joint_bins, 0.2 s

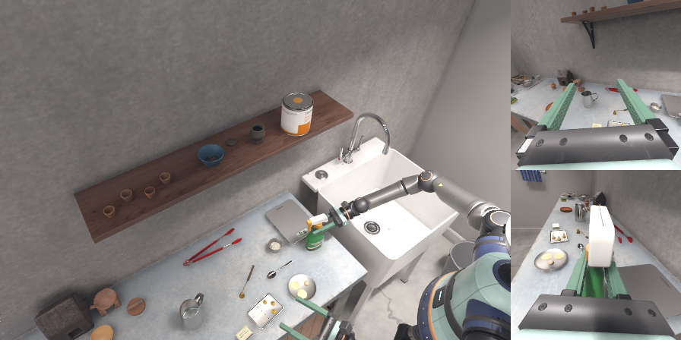R joints 74 42 -116 68 47 30 -145, 614 -161 145, 62 74 -27, 77 -64 0, 28. L joints 6 64 -6 135 8 -46 -122, 518 300 387, 99 -8 -10, -8 -100 0, 80. Torso joints 432. Camera 413 689 1384, 34 -60 -72, -87 -49 -1

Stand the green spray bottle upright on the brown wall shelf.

129 129 129 130 128 127 127 0 128 128 128 128 128 128 128 255 128
